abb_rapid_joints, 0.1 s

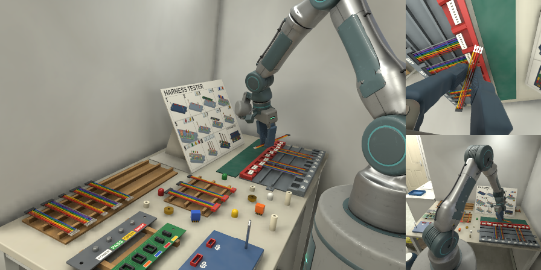R joints 38 34 108 -25 41 111, 401 -381 79, -17 -22 -96, 77 -64 1, 13. Torso joints 129. Base. Camera 165 756 466, 38 -87 -31, -90 -42 8
MoveAbsJ [38.5,34.0,107.6,-24.9,40.7,110.8], vmax, fine, tool0;
g_MoveTo 13.4;
Set_torso [128.7];
Set_base [0.0,0.0,0.0];

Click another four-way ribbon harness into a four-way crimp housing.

MoveAbsJ [43.6,36.9,103.0,-28.9,41.1,120.9], vmax, fine, tool0;
g_MoveTo 7.3;
